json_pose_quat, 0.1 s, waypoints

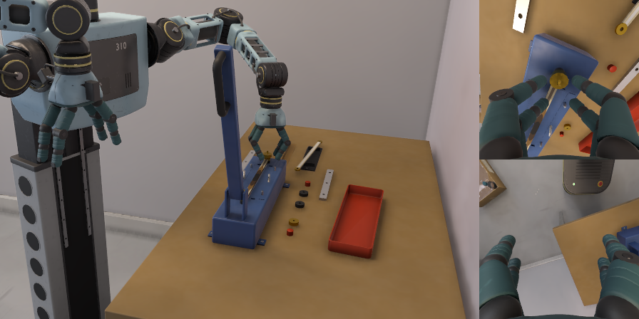R 329 -261 305, 0 0 -100, 0 100 0, 112, tips 19 -66 131, 19 66 131, -19 66 131, -19 -66 131. L 352 354 102, 5 -7 -100, 75 66 0, 32, tips 19 24 131, 19 -24 131, -19 -23 131, -19 23 131. Base. Camera 1034 -813 640, -51 77 -38, 82 57 3
{"right": {"position": [0.329, -0.261, 0.305], "rotation": [0.001, 0.000, -1.000, 0.000], "gripper": 0.112, "thumb": [0.019, -0.066, 0.131], "index": [0.019, 0.066, 0.131], "middle": [-0.019, 0.066, 0.131], "ring": [-0.019, -0.066, 0.131]}, "left": {"position": [0.352, 0.354, 0.102], "rotation": [0.039, 0.413, 0.910, -0.020], "gripper": 0.032, "thumb": [0.019, 0.024, 0.131], "index": [0.019, -0.024, 0.131], "middle": [-0.019, -0.023, 0.131], "ring": [-0.019, 0.023, 0.131]}, "base": [0.000, 0.000, 0.000]}

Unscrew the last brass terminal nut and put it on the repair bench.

{"left": {"position": [0.342, 0.351, 0.102], "rotation": [0.031, 0.664, 0.746, -0.031], "thumb": [0.019, 0.025, 0.131]}}
